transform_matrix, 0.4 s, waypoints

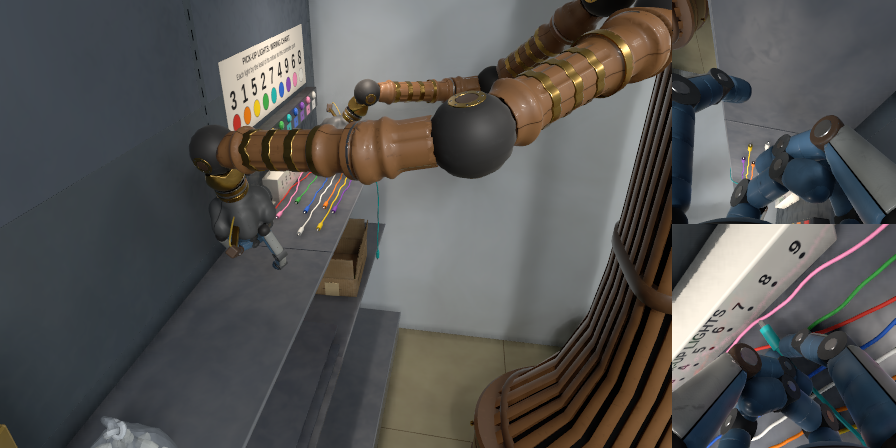R 859 -311 1023, 57 1 -82, -82 -2 -57, 0, tips 0 21 146, 8 -1 177, 0 -23 108, -13 0 179. L 796 376 1105, 0 -40 -92, 52 78 -34, 0, tips 0 -20 143, 54 0 179, 1 24 101, -54 0 179. Base. Camera 399 1190 1641, 24 -84 -48, -97 -24 -5
right matrix: 0.019 -0.820 0.572 0.859 -1.000 -0.016 0.011 -0.311 0.000 -0.572 -0.820 1.023; gripper: 0.000; thumb: 0.000 0.021 0.146; index: 0.008 -0.001 0.177; middle: 0.000 -0.023 0.108; ring: -0.013 0.000 0.179
left matrix: -0.853 0.522 0.002 0.796 0.479 0.784 -0.396 0.376 -0.208 -0.337 -0.918 1.105; gripper: 0.000; thumb: 0.000 -0.020 0.143; index: 0.054 0.000 0.179; middle: 0.001 0.024 0.101; ring: -0.054 0.000 0.179
base: 0.000 0.000 0.000

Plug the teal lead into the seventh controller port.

right thumb: 0.000 0.033 0.129; index: -0.006 -0.001 0.167; middle: 0.000 -0.025 0.112; ring: 0.000 -0.001 0.172
left matrix: -0.853 0.522 0.002 0.796 0.479 0.783 -0.396 0.376 -0.208 -0.337 -0.918 1.105; thumb: 0.000 -0.026 0.136; index: 0.055 0.000 0.179; middle: 0.000 0.024 0.106; ring: -0.055 0.000 0.179
